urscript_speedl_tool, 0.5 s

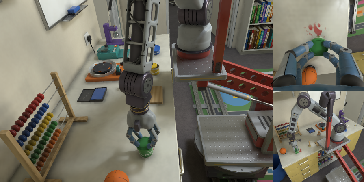R -39 562 474, 0 100 1, 96 0 -29, 25, tips 18 -21 146, 18 20 146, -18 20 146, -18 -21 146. Base. Camera 633, -7 58 81, 99 12 0

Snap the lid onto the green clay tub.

speedl(in_tool([0.000, 0.000, 0.013, 0.00, 0.00, 0.00]), a=5)
rq_move(244)
set_thumb([0.000, 0.021, -0.006])
set_index([0.000, -0.030, -0.010])
set_middle([0.000, -0.028, -0.010])
set_ring([0.000, 0.029, -0.010])
set_base([0.000, 0.000, 0.000])
